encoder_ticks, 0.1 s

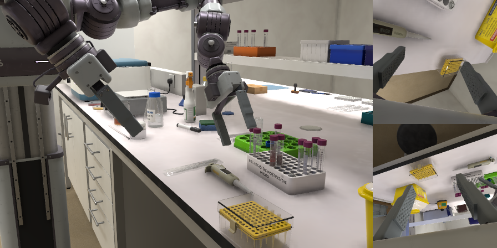R joints 108 9 -110 96 -34 11 101, 508 154 1122, 6 59 -81, -100 9 -1, 74. L joints 30 108 -57 134 -29 -23 26, 383 456 1044, 57 2 -82, 82 6 57, 104. Torso joints 827. Camera 1118 -27 1269, -88 42 -23, 43 90 -1
3278,2145,792,3143,1666,2170,3195,74,2395,3274,1395,3574,1714,1791,2339,104,827

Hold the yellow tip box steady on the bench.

3211,2167,739,3142,1817,2114,2912,69,2403,3224,1230,3559,1975,1692,1930,104,827
